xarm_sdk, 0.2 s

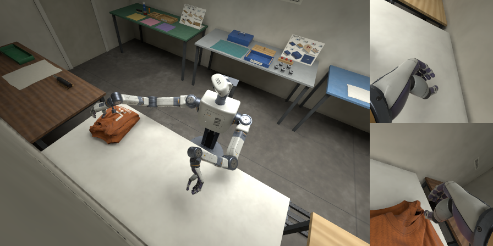R 547 -779 193, 19 -30 -94, 64 -68 35, 35, tips 15 22 124, 21 72 125, 4 71 126, -13 72 122, -27 73 109. L 710 73 175, 86 -18 -47, 1 -93 37, 24, tips 15 -27 124, 21 -66 125, 4 -67 125, -12 -67 122, -28 -69 109. Base. Camera 1035 116 1183, -59 -23 -77, -44 89 7
right.set_servo_cartesian([546.9, -779.5, 192.6, 159.7, 3.5, 42.0])
right.set_gripper_position(308)
right.move_thumb(15.1, 21.8, 124.4)
right.move_index(21.2, 71.7, 125.0)
right.move_middle(4.2, 71.3, 125.5)
right.move_ring(-12.8, 72.4, 121.6)
right.move_little(-27.1, 73.5, 109.0)
left.set_servo_cartesian([710.0, 72.5, 174.8, 141.9, -52.9, 32.9])
left.set_gripper_position(214)
left.move_thumb(14.8, -27.4, 124.2)
left.move_index(20.7, -66.1, 125.2)
left.move_middle(3.7, -66.9, 124.9)
left.move_ring(-12.1, -67.1, 121.6)
left.move_little(-27.5, -69.0, 109.2)
base.move(0.0, 0.0, 0.0)

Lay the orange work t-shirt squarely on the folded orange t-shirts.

right.set_servo_cartesian([547.2, -776.7, 192.6, 159.7, 3.5, 41.5])
right.set_gripper_position(325)
right.move_thumb(15.0, 20.7, 124.4)
right.move_index(21.2, 73.7, 126.0)
right.move_middle(4.2, 73.3, 125.5)
right.move_ring(-12.5, 72.7, 121.3)
right.move_little(-27.1, 75.5, 109.0)
left.set_servo_cartesian([710.0, 72.6, 174.9, 141.9, -52.9, 32.9])
left.set_gripper_position(212)
left.move_thumb(14.7, -27.1, 124.2)
left.move_index(20.7, -65.9, 125.1)
left.move_middle(3.9, -67.1, 124.8)
left.move_ring(-12.2, -67.7, 121.6)
left.move_little(-27.8, -69.0, 109.1)
